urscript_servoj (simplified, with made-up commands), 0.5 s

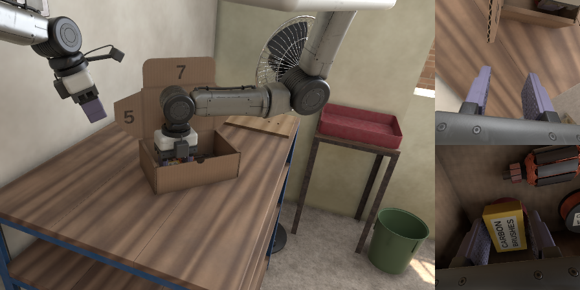R joints 8 4 -65 91 9 -91 81, 246 59 878, 0 0 -100, -27 -96 0, 50. L joints 58 55 -97 115 73 -54 -46, 364 202 1025, -9 -33 -94, -96 28 0, 43. Torso joints 591. Base. Camera -322 477 1329, 63 -62 -47, -67 -74 8
right: servoj([0.1352, 0.0752, -1.1376, 1.5932, 0.1526, -1.5823, 1.4065])
right: rq_move(118)
left: servoj([1.0174, 0.9617, -1.6999, 2.0109, 1.2694, -0.9442, -0.8046])
left: rq_move(140)
set_torso([0.591])
set_base([0.000, 0.000, 0.0000])

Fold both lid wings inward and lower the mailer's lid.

right: servoj([0.1498, 0.1140, -1.1408, 1.7881, 0.1849, -1.7441, 1.4065])
right: rq_move(140)
set_base([0.000, 0.000, 0.0001])
